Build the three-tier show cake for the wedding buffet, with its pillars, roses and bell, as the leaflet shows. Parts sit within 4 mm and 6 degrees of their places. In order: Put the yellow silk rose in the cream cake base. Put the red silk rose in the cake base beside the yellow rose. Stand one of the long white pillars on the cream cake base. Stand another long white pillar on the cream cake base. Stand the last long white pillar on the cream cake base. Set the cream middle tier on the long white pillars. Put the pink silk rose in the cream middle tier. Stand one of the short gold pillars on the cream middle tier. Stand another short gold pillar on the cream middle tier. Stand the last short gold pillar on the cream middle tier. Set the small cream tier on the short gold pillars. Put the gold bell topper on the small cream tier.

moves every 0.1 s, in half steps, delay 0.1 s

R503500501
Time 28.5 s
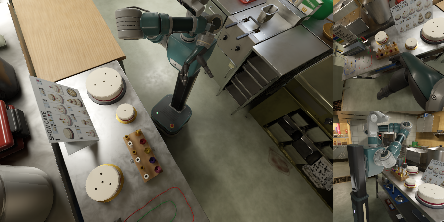C566 R547637351534557425409540489096t515488623i521606624m504606625r487607622l472604602e477600380

B500502500
B500507500
B501514500
B501522500
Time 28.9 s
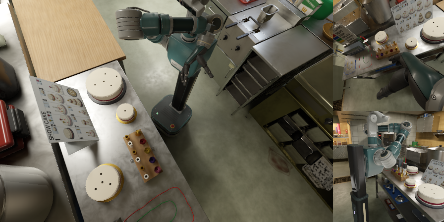C566 R548637350534557425409540489096t515488623i521606624m504606625r487607622l472604602e477600380

B502530500
B502536500
B502541500
B502546500
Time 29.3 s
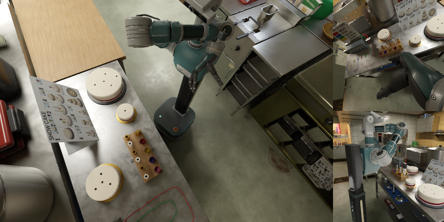C566 R559637340534557425409540489096t515488623i521606624m504606625r487607622l472604602e486600371

B503551500
B503555500
B503559500
B503561500
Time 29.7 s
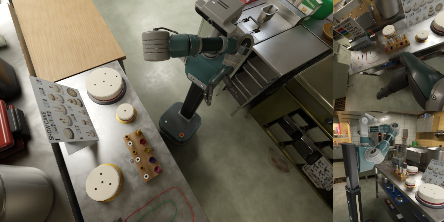C566 R577637322534557425409540489096t515488623i521606624m504606625r487607622l472604602e507600352

B503563500
B503564500
B503564500
B503563500
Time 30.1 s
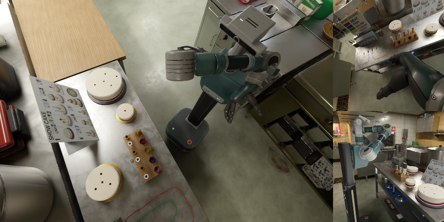C566 R598637303534557425409540489096t515488623i521606624m504606625r487607622l472604602e527600332

B503561500
B503559500
B503556500
B503553500
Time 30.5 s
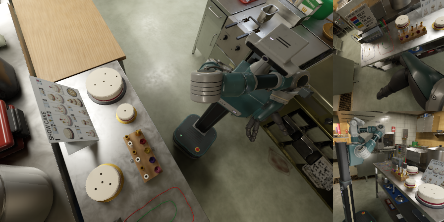C566 R615637287534557425409540489096t515488623i521606624m504606625r487607622l472604602e541600319

B503548500
B502543500
B502537500
B502530500
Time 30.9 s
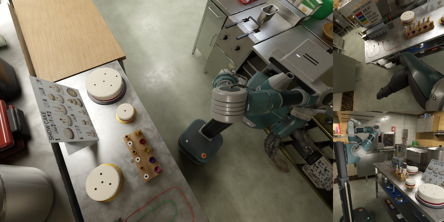C566 R629638272534557425409540489096t515488623i521606624m504606625r487607622l472604602e557600304

B501524500
B501517500
B500510500
hold
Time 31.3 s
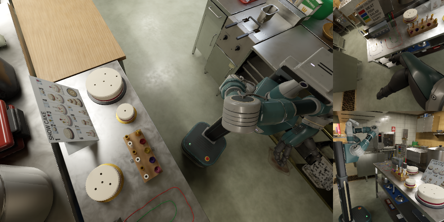C566 R637638265534557425409540489096t515488623i521606624m504606625r487607622l472604602e565600295

hold
hold
hold
hold
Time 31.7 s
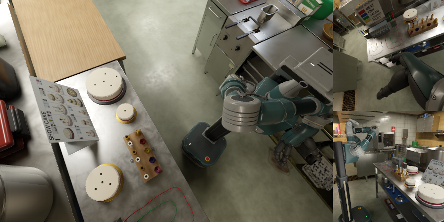C566 R636637266534557425409540489096t515488623i521606624m504606625r487607622l472604602e565600296

hold
Rm500497500
Ri498500500m500480498r500487501l500497502
Ri496500500m501453483r500460494l502476507
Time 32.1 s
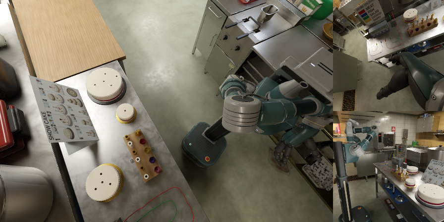C566 R636637266534557425409540489096t515488623i521606624m504605625r487606622l472604602e565600296

Ri495500500m502444459r502439468l506444494
Rm502459454r503448451l507438465
Ri498500500m502483466r502474452l505460454
Rr501494473l502489463
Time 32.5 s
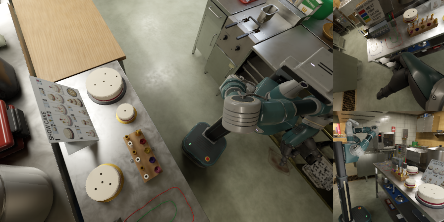C566 R636637266534557425409540489072t515488623i516604624m506545583r490542584l478541586e565600295

Rl500500487
Rl501500497
R500500500r500500499l501500498
R492502493498504501500l501500498
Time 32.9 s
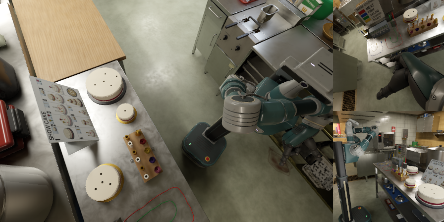C566 R636637266534557425409540489072t515488623i516605624m507544575r490540567l479538562e565600295

R481508483498510501500
R465512473498516501500l500501499
R449516463496520502500e470506512
R433522457495526503500e464506517
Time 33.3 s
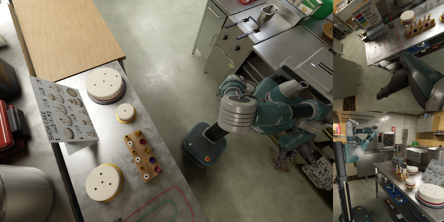C566 R630639261527556422408540496072t515488623i516605624m507544575r490540566l479538560e563601296

R416530454495532503500e459510520
R400536453495534504500e452514521
R381544455496538506500e448518525
R366552462497540508500e445522529
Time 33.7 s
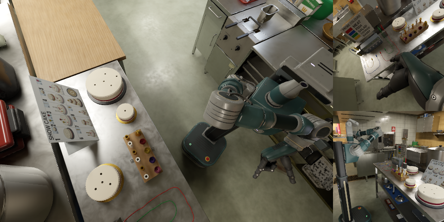C566 R609646250507554416409537517072t515488623i516605624m507544575r490540566l479539560e554603300

R355558475497542508500e443524534
R345566488498544510500e442526537
R338574505502544513500e442530541
R337580521504542513500e444532545
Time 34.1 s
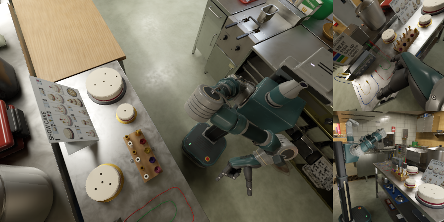C566 R570662245473552419418531548072t515488623i516605624m507544575r490540566l479539560e538610309

R342584541506540513500e445536547
R348586558508540512500e446536550
R358586573511536513500e454536551
R372584584512534512500e459536549
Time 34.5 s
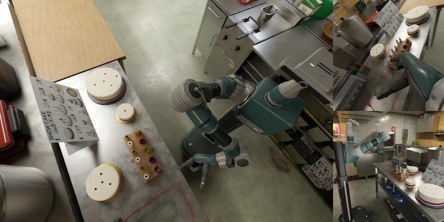C566 R539679255449552431430522568072t515488623i516605624m507544575r490540566l479539560e529616317

R389580591512530512500e464534549
R406574594513526509500e471532545
R423566593513522509500e473530544
R438556588512518507500e476528543
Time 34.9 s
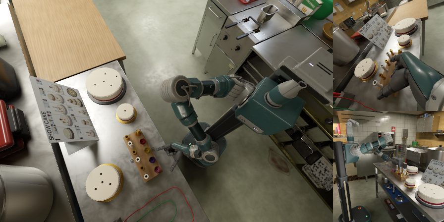C566 R514696275433553448445510583072t515488623i516605624m507544575r490540566l479539560e521623328

R453548578512516506500e483522533
R466536563509512505500e488516526
R478526546508508503500
R488516530504506500500
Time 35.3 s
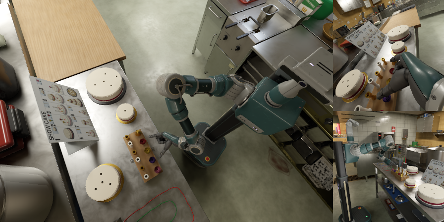C566 R503706291426554459453502588072t515488623i516605624m507544575r490540566l479539560e517628335

R496506515
hold
R504498500501500502500
hold
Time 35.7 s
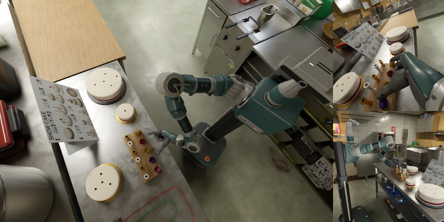C566 R502707294425554462454500589072t515488623i516605624m507544575r490540566l479539560e517629337

hold
R502498499500502500500
R500500496495506498500
R495500489486512498500
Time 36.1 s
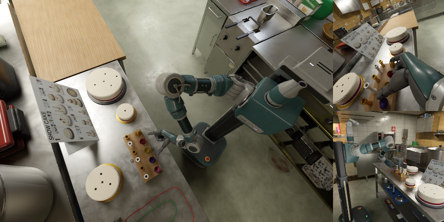C566 R502707294425554462456502590072t515488623i516605624m507544575r490540566l479539560e517629337

R490502483478520495500
R486502476468530493500
R483502470460540490500
R480500468455548489500
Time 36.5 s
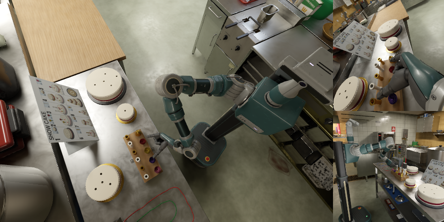C566 R498708289420550468478524594072t515488623i516605624m507544575r490540566l479539560e516633338

R479500466448558485500
R478498464442568481500
R478498464439576479500e491536513
R479494466437582475500e490544516
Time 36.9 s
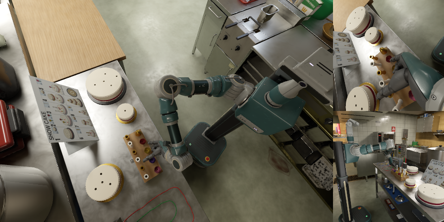C566 R493708282415552489528561574072t515488623i516605624m507544575r490540566l479539560e514639339

R479490466437588470500e492538520
R481486465438594468500e494536514
R479480466442598462500e494538516
R476472469443598456500e495534522
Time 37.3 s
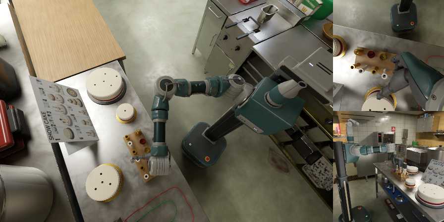C566 R489707276430570514571569514072t515488623i516605624m507544575r490540566l479539560e513645342

R470464475446596453500e494534520
R465458479452592450500e496534520
R460454486457586447500
R458452491461578448500
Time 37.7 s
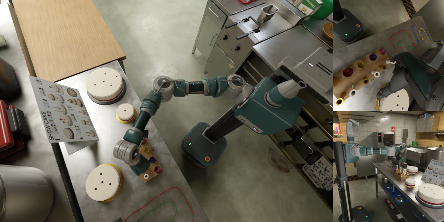C566 R483700271475595518572531438072t515488623i516606624m507544575r490540566l479539560e512652346

R455452499465570450500e501528515
R456456506469560455500e500528513
R460464510475548461500e501520511
R465468510479538470500e502516508
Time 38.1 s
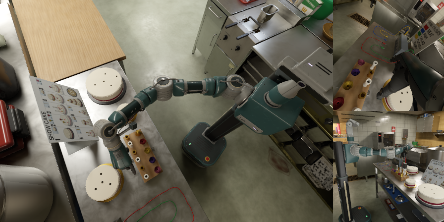C566 R473690270520598493531487406072t515488623i516606624m507544575r490540566l479539560e512658351

R476476509485526478500
R488488508491516486500
R499494503
hold
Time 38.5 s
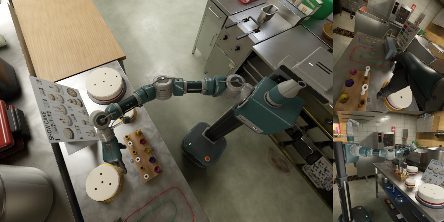C566 R470687271529594482515477404072t515488623i516605624m507544575r490540566l479539560e512659353

R504498500
hold
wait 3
R507496501
hold
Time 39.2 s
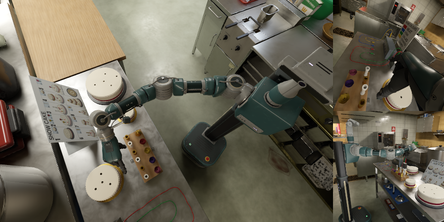C566 R470686271529594483516477404072t515488623i516605624m507544575r490540566l479539560e512659353

hold
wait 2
R507500497497500499500
R510504489495502498500
R513510481492504497500
